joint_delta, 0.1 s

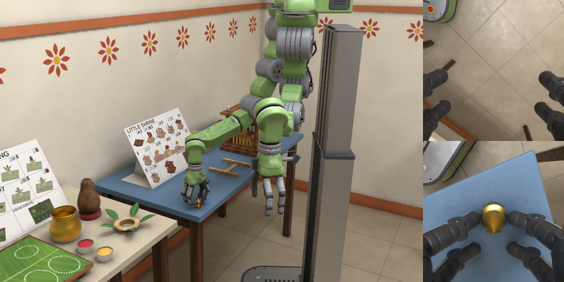R joints -33 17 0 56 154 88 147, 431 29 23, 0 0 -100, 76 65 0, 26, tips 19 -20 146, 18 22 146, -18 22 146, -18 -22 146. L joints 74 -25 76 63 61 -149 -87, 182 562 311, 0 0 -100, -27 96 0, 92, tips 19 54 147, 18 -54 147, -18 -54 146, -18 54 147. Torso joints 840. Base. Camera 286 1676 895, 4 -94 -34, -100 -5 0

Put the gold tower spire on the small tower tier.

R500500500500500500500477t500507500i500493500m500493500r500507500 L500500500500500500500501t500500500i500500500m500500500r500500500 B500500500
